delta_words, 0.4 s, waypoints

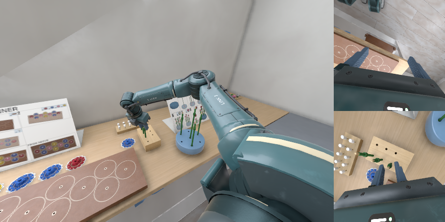R -130 392 503, 15 93 34, 90 1 -43, 28. L -453 288 -89, 0 100 0, -73 0 -68, 110. Base. Head -43 30. Camera 523, 0 50 87, 100 0 0

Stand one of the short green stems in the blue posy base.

R right 0 cw 1 close 26 L right 0 E500500
